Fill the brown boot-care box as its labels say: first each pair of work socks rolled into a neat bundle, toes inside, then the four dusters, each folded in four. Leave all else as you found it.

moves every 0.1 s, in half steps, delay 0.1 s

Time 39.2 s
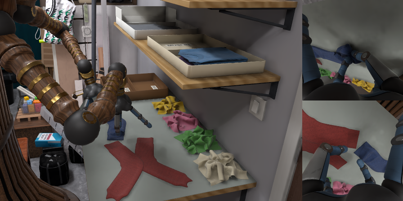C524 R467665543500600500498500600050t500465679i646500657m499535678r354500657e449607441 L437681611535591476425542551003t500508680i643500660m501485681r357500660e359583710

Li492500506r508500506
Li492500505r508500506
Li492500505r508500505
Li492500505r508500505
Li492500505r508500505
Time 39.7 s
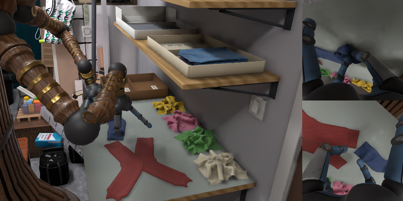C524 R467665543500600500498500600050t500465679i646500657m499535678r354500657e449607441 L437681611535591476425542551002t500507680i630500669m501486681r368500669e359583710

Li493500504r508500505
Li492500504r507500504
Li492500504
hold
Lr502500501
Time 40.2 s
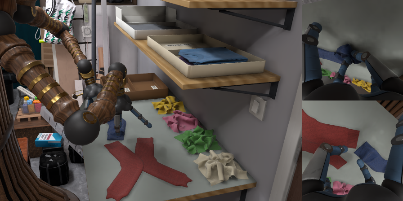C524 R467665543500600500498500600050t500465679i646500657m499535678r354500657e449607441 L437681611535591476425542551002t500507680i619500675m501486681r379500675e359583710

Lr502500501
hold
hold
Lr501500500
hold
Lr501500500
Lr503500501
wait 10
L503492496507500509500
L505484495511500518500
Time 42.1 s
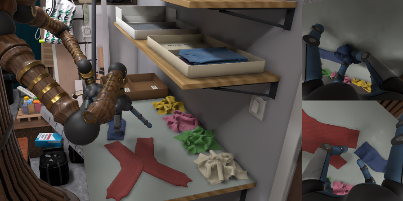C524 R467665543500600500498500600050t500465679i646500657m499535678r354500657e449607441 L437681611535591476425542551002t500507680i616500677m501486681r385500677e359583710

L507480493515500522500
L509478491517502523500
L510478489517502523500
L510480489515500522500
L512482490515502522500
